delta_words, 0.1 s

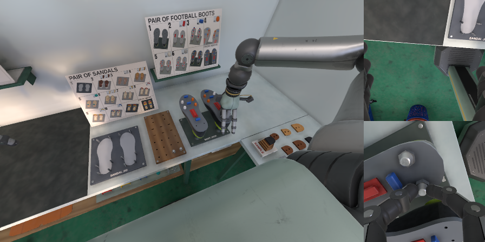R 203 512 418, -1 100 0, 1 0 -100, 8, tips 0 -17 145, 23 103 128, 0 9 143, -23 104 128. L -539 327 147, 0 100 0, 93 0 36, 126, tips 0 76 145, 23 -74 147, 0 -74 147, -23 -74 147. Base. Head -21 53. Camera 660, 0 80 60, 100 0 0

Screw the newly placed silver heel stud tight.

R left 1 down 1 away 2 cw 25 close 8t500506498i500500500m500488494r500500500 L left 1 tipaway 0 B500500500
